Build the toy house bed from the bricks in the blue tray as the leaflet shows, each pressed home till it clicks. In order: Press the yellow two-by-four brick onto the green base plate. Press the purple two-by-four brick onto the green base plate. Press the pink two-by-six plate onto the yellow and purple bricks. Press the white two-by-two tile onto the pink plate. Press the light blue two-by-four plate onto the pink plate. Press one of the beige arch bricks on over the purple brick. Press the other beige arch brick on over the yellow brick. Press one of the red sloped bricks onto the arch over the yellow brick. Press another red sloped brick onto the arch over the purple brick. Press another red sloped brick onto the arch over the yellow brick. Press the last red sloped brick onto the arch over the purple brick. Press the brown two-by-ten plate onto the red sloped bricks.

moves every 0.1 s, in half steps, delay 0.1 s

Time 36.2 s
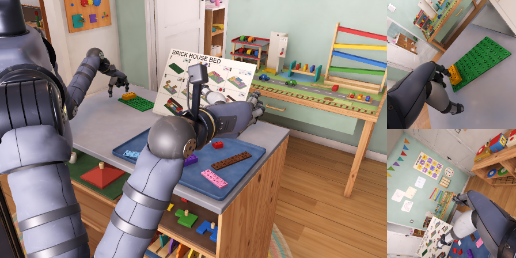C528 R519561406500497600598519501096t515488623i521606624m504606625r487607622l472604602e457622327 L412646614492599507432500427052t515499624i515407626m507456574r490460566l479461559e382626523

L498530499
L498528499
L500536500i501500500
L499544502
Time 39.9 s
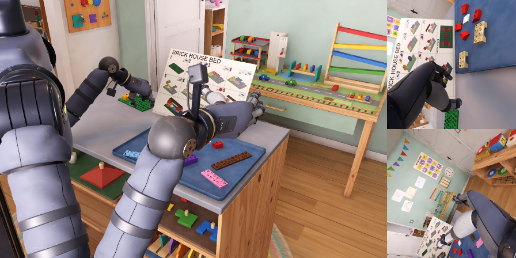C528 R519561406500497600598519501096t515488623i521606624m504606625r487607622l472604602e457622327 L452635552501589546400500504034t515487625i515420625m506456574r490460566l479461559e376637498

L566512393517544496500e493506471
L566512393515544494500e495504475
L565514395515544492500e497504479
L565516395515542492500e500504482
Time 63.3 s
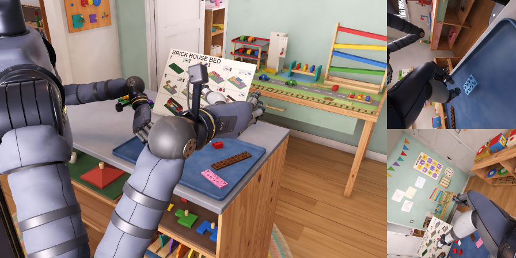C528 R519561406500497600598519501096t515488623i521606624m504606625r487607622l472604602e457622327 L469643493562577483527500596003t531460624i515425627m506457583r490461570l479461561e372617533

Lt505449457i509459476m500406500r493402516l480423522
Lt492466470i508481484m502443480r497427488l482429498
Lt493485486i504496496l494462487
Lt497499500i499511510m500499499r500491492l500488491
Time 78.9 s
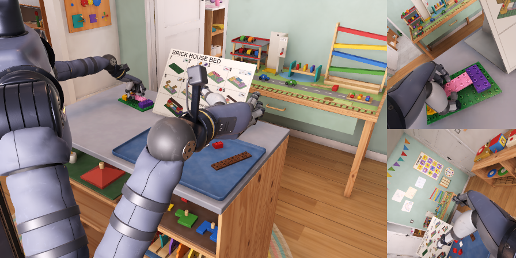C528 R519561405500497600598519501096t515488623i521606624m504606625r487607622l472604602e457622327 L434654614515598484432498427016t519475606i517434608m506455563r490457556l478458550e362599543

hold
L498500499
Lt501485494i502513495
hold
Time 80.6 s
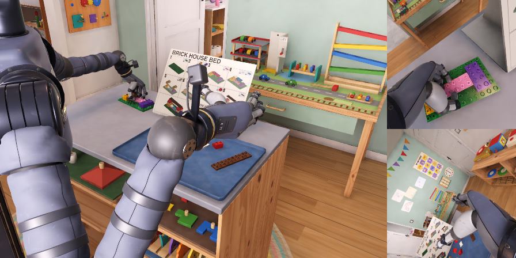C528 R519561406500497600598519501096t515488623i521606624m504606625r487607622l472604602e458622327 L434656614499594466436473428014t519475609i519436607m506455563r490457556l478458550e375596549

hold
hold
Lt503484490i501510497
L497512500
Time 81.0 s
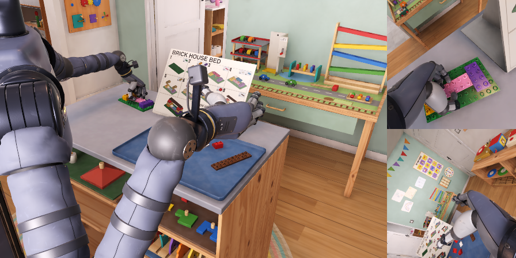C528 R519561406500497600598519501096t515488623i521606624m504606625r487607622l472604602e457623327 L434656614499594466435474429014t518475609i518436606m506455563r490457556l478458550e375596548

L497504500
L497496500499500507500
L498492499503500515500
L501492498504502517500
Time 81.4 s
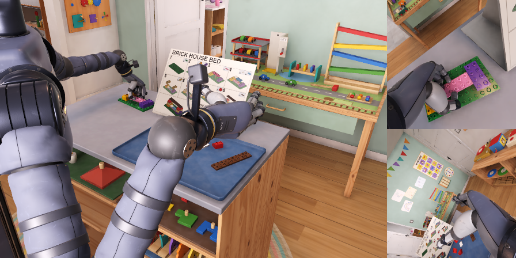C528 R519561406500497600598519501096t515488623i521606624m504606625r487607622l472604602e458623327 L434656614495594466436471429014t519474608i518435607m506455563r490457556l478458550e375596549

L501500498
L501508498500500503500
L500512500
L500512500
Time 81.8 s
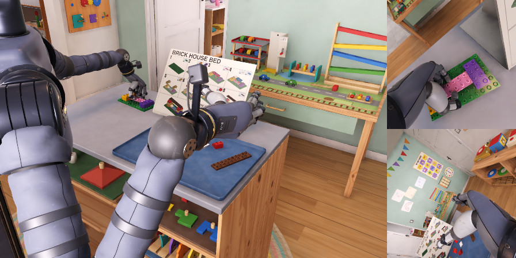C528 R519560406500497600598519501096t515488623i521606624m504606625r487607622l472604602e458622327 L434655614489594468437469429014t520474608i517435608m506455563r490457556l478458550e376595549

L500516500
hold
L499516502
Lt500484490i501510498
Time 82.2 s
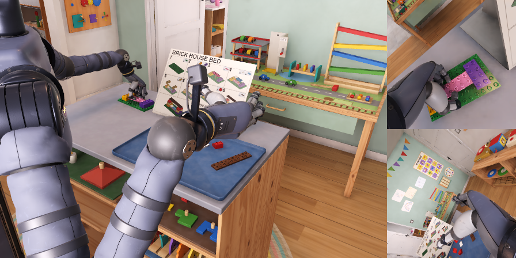C528 R519561406500497600598519501096t515488623i521606624m504606625r487607622l472604602e458622327 L434656614490595469437470429014t520475608i518436607m506455563r490457556l478458550e377595549

L497516500
hold
L496516499
L497516497
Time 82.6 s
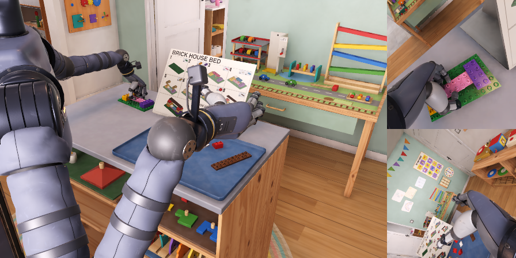C528 R519561406500497600598519501096t515488623i521606624m504606625r487607622l472604602e458623327 L434656614490595469437470429014t520475608i518436607m506455563r490457556l478458550e376595549

L500516497
hold
L501516498
L503516500
L500516500
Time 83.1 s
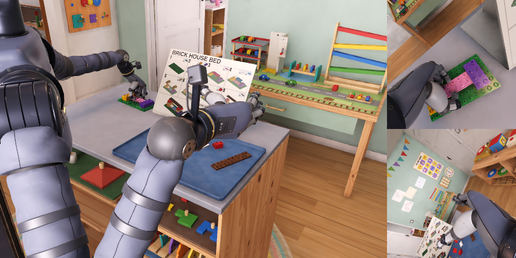C528 R519561406500497600598519501096t515488623i521606624m504606625r487607622l472604602e458623327 L434656614490595469437470428014t520475608i518436607m506455563r490457556l478458550e376595549

hold
L498516499497500503500
hold
hold
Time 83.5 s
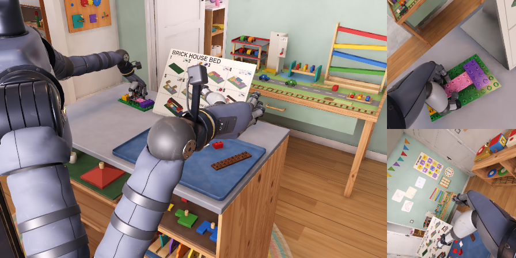C528 R519561406500497600598519501096t515488623i521606624m504606625r487607622l472604602e458623327 L434656614490595470437471428014t520475608i518436607m506455563r490457556l478458550e376595549

L498508499
L498500499
L498498499500502497500
L498498499504506493500
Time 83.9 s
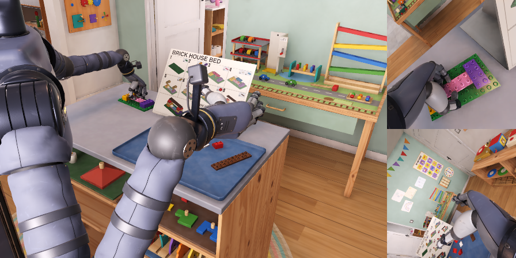C528 R519561406500497600598519501096t515488623i521606624m504606625r487607622l472604602e458623327 L434655614490595469437470429014t520474608i517434609m506455563r490457556l478458550e376595549

L498502499
L500506500i502514495
L502508501
L500512500
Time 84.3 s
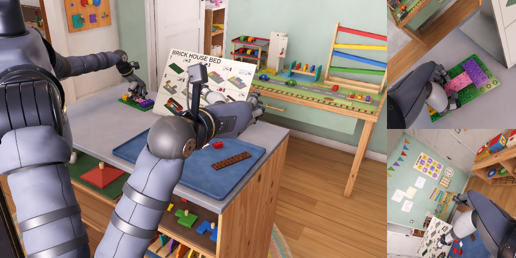C528 R519560406500497600598519501096t515488623i521606624m504606625r487607622l472604602e458622327 L434656614492595471434474430014t520473607i517433609m506455563r490457556l478458550e374595549

L500514500
L500516500
L497516500
hold
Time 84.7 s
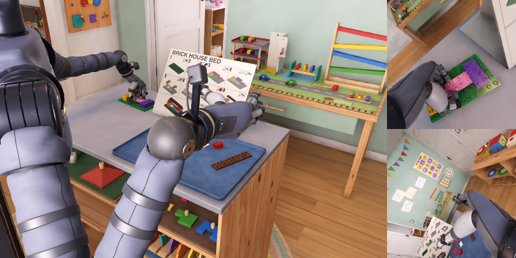C528 R519560406500497600598519501096t515488623i521606624m504606625r487607622l472604602e458622327 L434656614493596472434475429014t520474607i517434609m506455563r490457556l478458550e374596549

hold
L497516497
L498516496
hold
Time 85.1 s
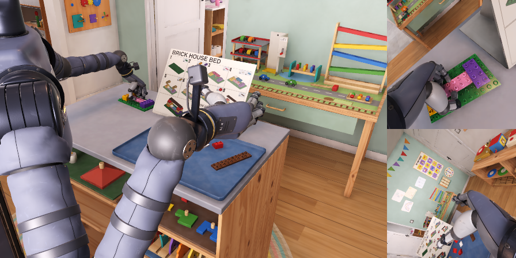C528 R519561406500497600598519501096t515488623i521606624m504606625r487607622l472604602e458623327 L434656614493596473434475429014t520474607i517434609m506455563r490457556l478458550e374596548

L501516496
L501516498
L502516501
hold
L497516500
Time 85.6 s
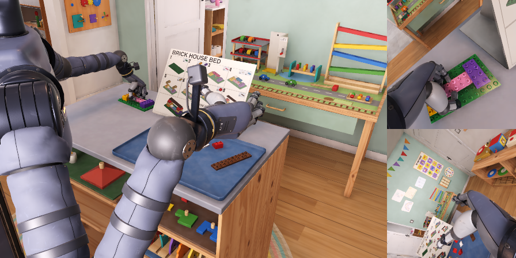C528 R519561406500497600598519501096t515488623i521606624m504606625r487607622l472604602e458623327 L434656614493596472434475429015t520474607i517434608m506455563r490457556l478458550e374596548

L497516497
hold
hold
L497508497
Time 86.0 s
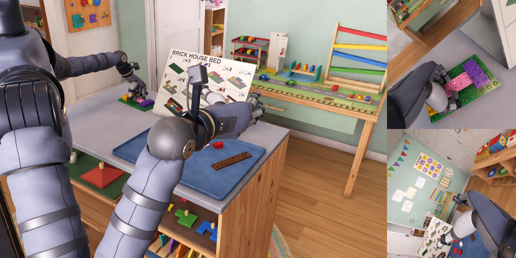C528 R519561406500497600598519501096t515488623i521606624m504606625r487607622l472604602e458622327 L434656614493596473434475429015t520474607i517434608m506455563r490457556l478458550e374596548

L497500497497500503500
L498498499503500497500
L497498497509500492500
L497500497508500494500
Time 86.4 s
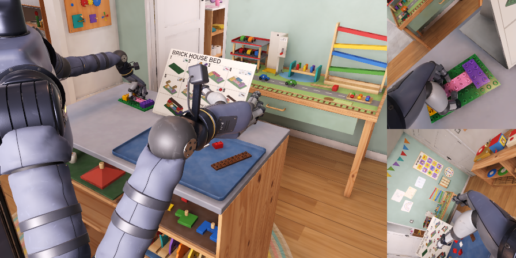C528 R519561406500497600598519501096t515488623i521606624m504606625r487607622l472604602e458623327 L434656614495597474433478429015t520474607i517433609m506455563r490457556l478458550e370596548

L498502499
L502506501
L502510501
L498510499
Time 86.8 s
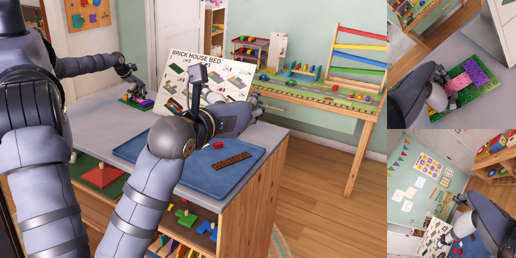C528 R519560406500497600598519501096t515488623i521606624m504606625r487607622l472604602e458622327 L434656614497597477433481428015t520474607i517433610m506455563r490457556l478458550e369596547

L498512499
L497512497
hold
Lt499485491
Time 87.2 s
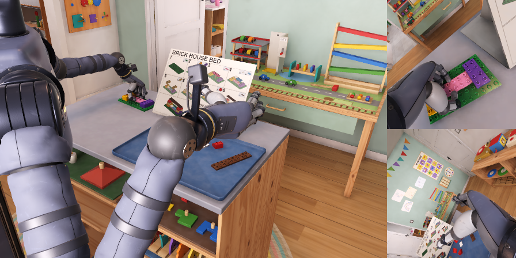C528 R519561406500497600598519501096t515488623i521606624m504606625r487607622l472604602e458622327 L434656614498597478433482428014t520474607i517433609m506455563r490457556l478458550e369596547

L498512496
L501512496499500502500
L503512497
L501512498
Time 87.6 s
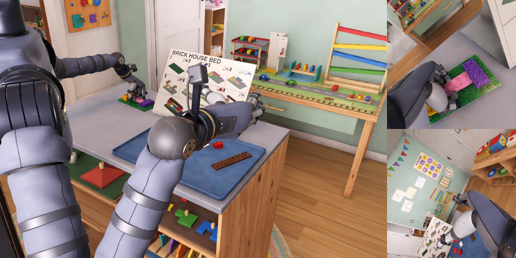C528 R519561406500497600598519501096t515488623i521606624m504606625r487607622l472604602e458622327 L434656614498598478433482428014t520474607i517433609m506455563r490457556l478458550e369596547

L500512500
L499510502
L497510500
hold
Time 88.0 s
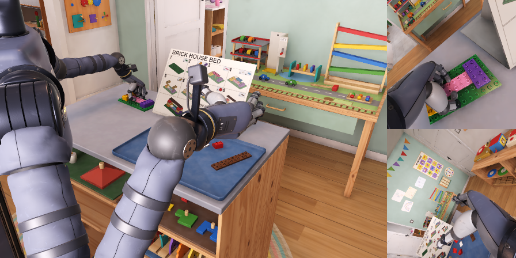C528 R519561406500497600598519501096t515488623i521606624m504606625r487607622l472604602e458622327 L434656615498597478433482428014t520474607i517434608m506455563r490457556l478458550e369597547

L498512499
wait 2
L498504499
L498500499e495488503
L498498499498498499500e490490502
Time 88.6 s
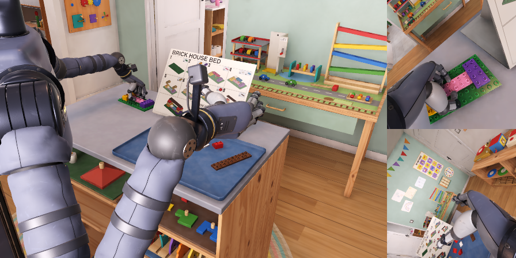C528 R519561406500497600598519501096t515488623i521606624m504606625r487607622l472604602e458623327 L434656614497597478433482428014t520474607i517433609m506455563r490457556l478458550e369596547

L497498497500498497500e490498497
L500502497
L501508498
L500510500
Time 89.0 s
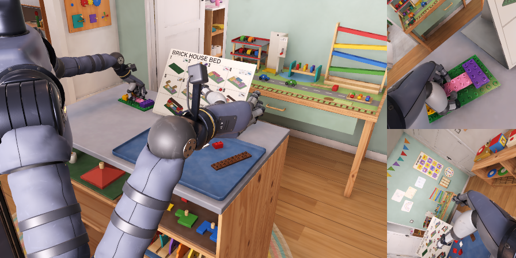C528 R519560406500497600598519501096t515488623i521606624m504606625r487607622l472604602e457622327 L434656614499597478434483427014t519473607i517433610m506455563r490457556l478458550e368595547

L500512500500500500500
L500512497
L498512496
L500510497
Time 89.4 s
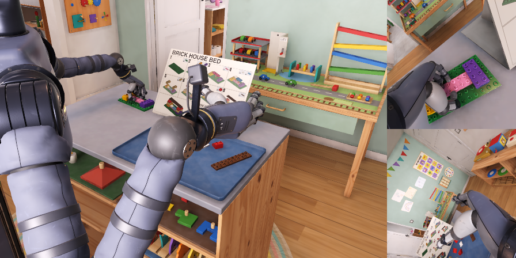C528 R519561406500497600598519501096t515488623i521606624m504606625r487607622l472604602e457622327 L434656614500598479434484427014t519473607i517433609m506455563r490457556l478458550e367596547

L503510497
L501510498
L502510501
L499510502
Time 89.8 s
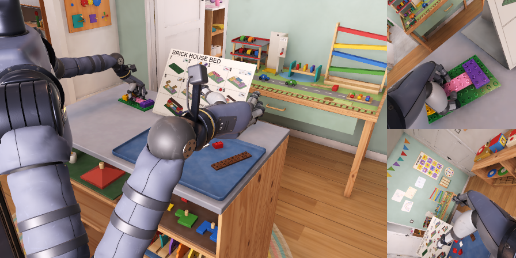C528 R519561406500497600598519501096t515488623i521606624m504606625r487607622l472604602e457622327 L434656614500598478434484427014t519473607i517433609m506455563r490457556l478458550e368596547

L496510502
L496510499
hold
hold
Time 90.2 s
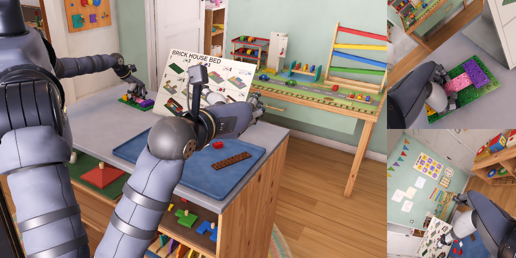C528 R519561406500497600598519501096t515488623i521606624m504606625r487607622l472604602e457622327 L434657614500598479433484427014t519474607i517433608m506455563r490457556l478458550e368596547

L498510499
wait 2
L498504499
L498498499
L498498499499496502500
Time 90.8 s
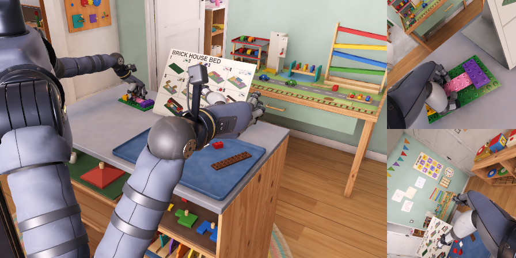C528 R519561406500497600598519501096t515488623i521606624m504606625r487607622l472604602e457622327 L434656614500598478434483427014t519473607i517433609m506455563r490457556l478458550e368596547

L498500499502494501500
L498502499
L500506500500498500500
L500508500
